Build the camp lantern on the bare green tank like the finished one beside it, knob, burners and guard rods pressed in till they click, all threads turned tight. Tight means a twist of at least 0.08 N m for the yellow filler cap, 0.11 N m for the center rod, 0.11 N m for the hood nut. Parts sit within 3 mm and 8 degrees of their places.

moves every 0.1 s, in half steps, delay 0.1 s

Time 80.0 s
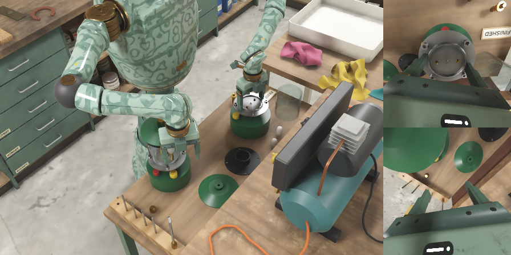C547 R477743447500600500598500519085e406679457 L539772537500600500584500554091e564689599

L498508501
hold
hold
hold
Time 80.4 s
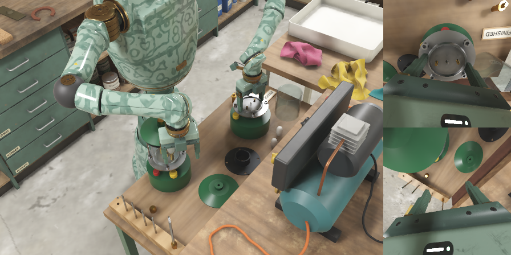C547 R477743447500600500598500519085e406679457 L538773537500600500584500554091e564690599

L500498500500500500500
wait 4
L498500501500500500510
L498500501500500500506
hold
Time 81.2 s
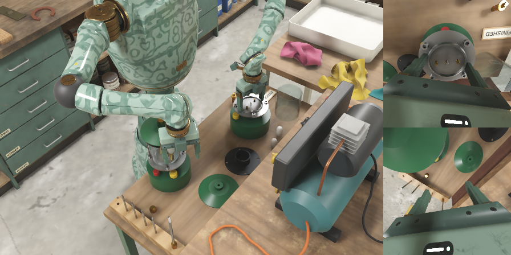C547 R477743447500600500598500519085e406679457 L538773537500600500584500554100e564690599

hold
L501488502
L501468502
L496442511
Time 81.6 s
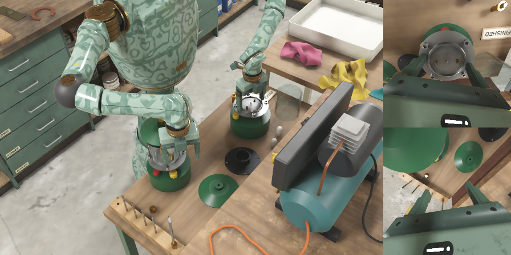C547 R477743447500600500598500519085e406679457 L539772537500600500584500554097e564690599

L487420530
L476434558500502500471
L466476588
L461518605501502502474
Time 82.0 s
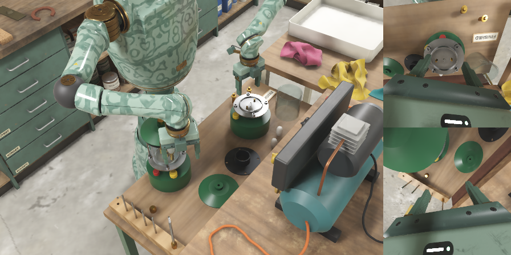C547 R477743447500600500598500519085e406679457 L535759545501600499585500553068e567681604

L460544606501502502500
L461562597501502502485
L467576585502502499500
L475580564502502499500
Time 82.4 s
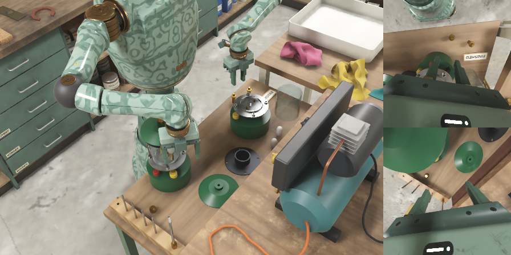C547 R477743447500600500598500519085e406679457 L527769566500600500585500552034e570685618

L485578536
L495566516
L498548507
L498528501
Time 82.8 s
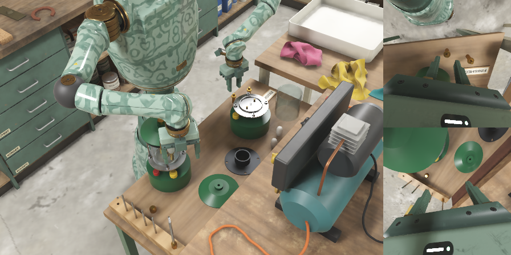C547 R477743447500600500598500519085e406679457 L525784573500600500586500552034e568696622

hold
hold
hold
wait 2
L500514500
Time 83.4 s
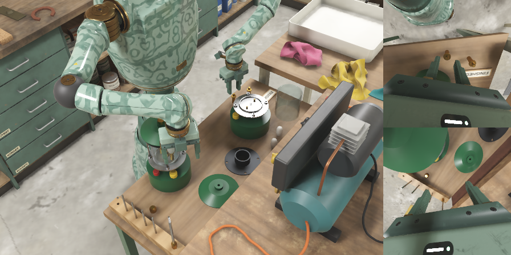C547 R477743447500600500598500519085e406679457 L525786573500600500586500552034e567699622

L500526500
L500528500
L501522502
L500514503
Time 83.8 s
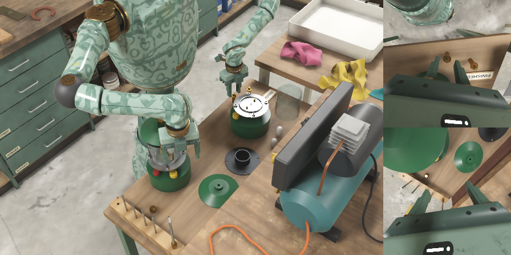C547 R477743447500600500598500519085e406679457 L525791573500600500586500552034e566701622

L498504501
hold
L500498500500500500466
hold
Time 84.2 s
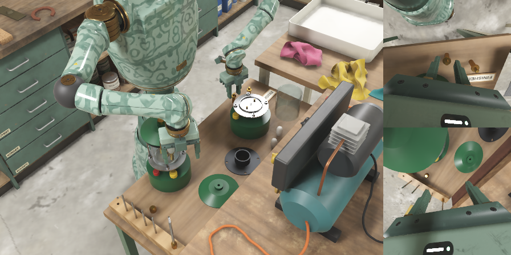C547 R477743447500600500598500519085e406679457 L525792573500600500586500552034e566703622

hold
hold
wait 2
L500478500
L499452498
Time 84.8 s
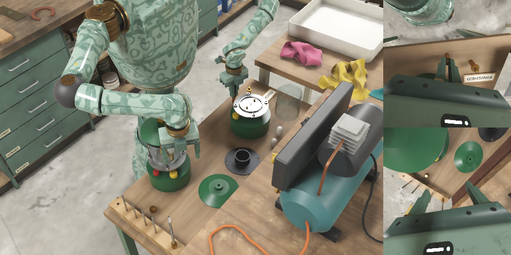C547 R477743447500600500598500519085e406679457 L525792573500600500586500552008e566702622

L499422496
L503400488
L507390470500504500500
L509392453500510500500
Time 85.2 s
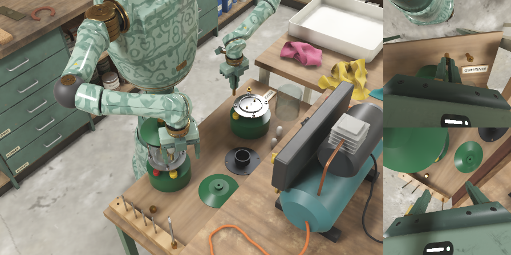C547 R477743447500600500598500519085e406679457 L525777572500600500586500552008e569693622

L514402432501524502500
L520416417501538502500
L523430405500544500500
L523442397499544498500
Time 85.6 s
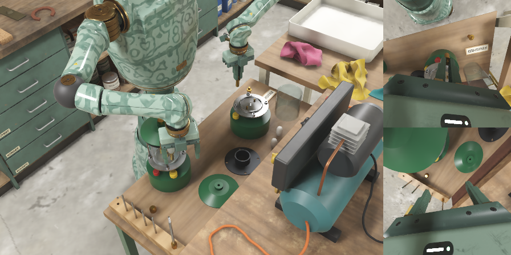C547 R477743447500600500598500519085e406679457 L528757559500600500593500537008e570679614

L523458395499544498500
L524480402500542500500
L516518432500526500500
L509550463
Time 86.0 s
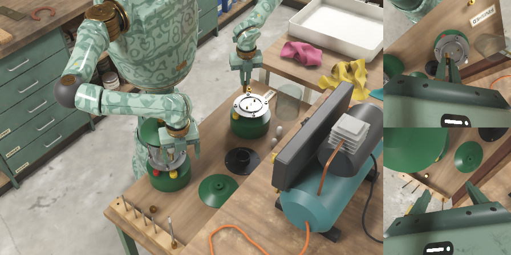C547 R477743447500600500598500519085e406679457 L533748537500600501600500506008e566675600

L505554486
L502540499497500500500
L500520503
L500508503
